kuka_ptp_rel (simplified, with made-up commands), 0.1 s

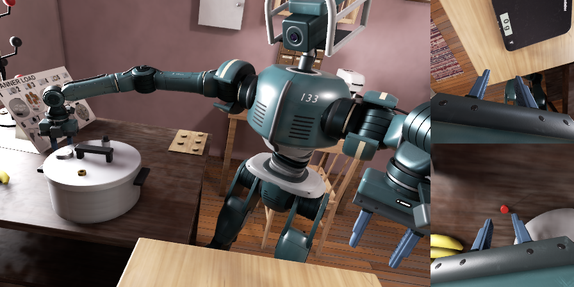R joints 80 67 -96 40 100 -77 102, 433 -662 76, -1 0 -100, -76 65 1, 38. L joints 118 65 -101 112 -74 99 -132, 396 298 285, 0 0 -100, 0 -100 0, 48. Torso joints 401. Base. Camera 811 239 588, -75 -49 -44, -59 80 12

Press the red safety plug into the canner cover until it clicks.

R: PTP_REL {A1 -1.88, A2 0.15, A3 0.25, A4 0.45, A5 0.64, A6 1.55, A7 0.11}
R: GRIP(29.7)
L: PTP_REL {A1 0.02, A2 -0.06, A3 0.01, A4 0.01, A5 0.02, A6 0.02, A7 0.07}
